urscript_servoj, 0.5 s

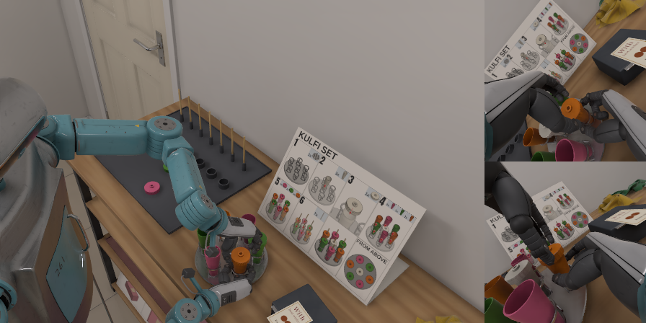R joints 46 25 -74 94 -18 -27 146, 526 55 67, 20 92 -34, 98 -21 0, 16, tips 17 26 124, 16 68 125, 7 45 63. L joints 83 17 -85 97 41 -98 98, 530 57 123, 0 -1 -100, -93 -37 0, 55, tips 15 -12 124, 21 -81 125, 4 -81 125. Torso joints 339. Base. Camera 463 -661 1083, 7 74 -67, 100 -9 1
servoj([0.7986, 0.4422, -1.2863, 1.6382, -0.3219, -0.4654, 2.5483]) # right
rq_move(213) # right
set_thumb([0.017, 0.026, 0.124]) # right
set_index([0.016, 0.068, 0.125]) # right
set_middle([0.007, 0.045, 0.063]) # right
servoj([1.4400, 0.3002, -1.4823, 1.6934, 0.7105, -1.7104, 1.7049]) # left
rq_move(110) # left
set_thumb([0.015, -0.012, 0.124]) # left
set_index([0.021, -0.081, 0.125]) # left
set_middle([0.004, -0.081, 0.125]) # left
set_torso([0.339])
set_base([0.000, 0.000, 0.0000])

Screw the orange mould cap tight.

servoj([0.8005, 0.4432, -1.2871, 1.6403, -0.3198, -0.4667, 2.5477]) # right
rq_move(254) # right
set_thumb([0.018, 0.049, 0.117]) # right
set_index([0.019, 0.046, 0.118]) # right
set_middle([0.007, 0.044, 0.063]) # right
servoj([1.5179, 0.1192, -1.5888, 1.4344, 0.8860, -1.8911, 2.1391]) # left
rq_move(143) # left
set_thumb([0.015, -0.019, 0.124]) # left
set_index([0.021, -0.073, 0.125]) # left
set_middle([0.005, -0.078, 0.125]) # left
set_base([0.000, 0.000, 0.0001])
